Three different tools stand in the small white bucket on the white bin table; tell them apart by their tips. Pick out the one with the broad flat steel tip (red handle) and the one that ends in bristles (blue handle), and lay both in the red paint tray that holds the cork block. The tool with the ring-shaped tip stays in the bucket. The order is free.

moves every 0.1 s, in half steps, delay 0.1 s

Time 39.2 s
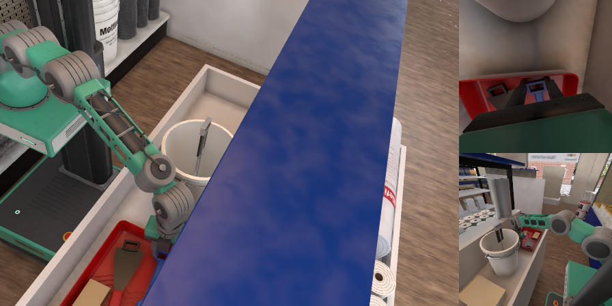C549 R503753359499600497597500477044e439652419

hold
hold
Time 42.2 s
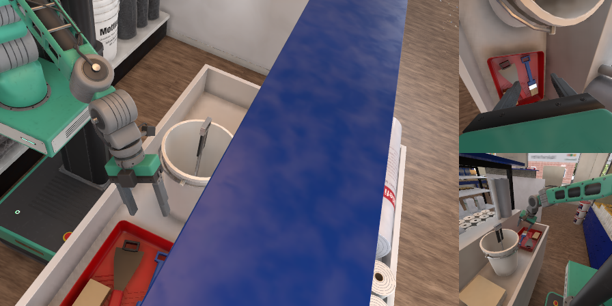C549 R492699362533589469590460483075e406606444

done
